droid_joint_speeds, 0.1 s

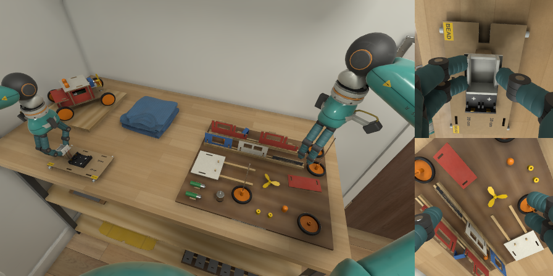R joints 130 100 -73 105 -67 108 84, 441 -367 229, 0 1 -100, -70 71 1, 83, tips 0 -51 146, 12 50 147, -12 50 147. L joints 125 88 -99 88 -74 81 8, 551 403 66, 1 0 -100, 96 -27 1, 25, tips 0 20 145, 12 -22 146, -12 -22 146. Torso joints 354. Base. Camera 63 -92 621, 71 0 -71, 3 -100 3

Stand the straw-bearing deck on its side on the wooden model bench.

[-0.14, 0.05, -0.02, 0.15, 0.12, -0.28, -0.41, 0.33, 0.000, 0.000, 0.000, 0.000, 0.000, 0.000, 0.000, 0.000, 0.000, 0.27, -0.03, -0.13, -0.06, 0.07, 0.18, 0.04, 0.92, 0.000, 0.000, 0.000, 0.000, 0.000, 0.000, 0.000, 0.000, 0.000, 0.006, 0.000, 0.000, 0.00]
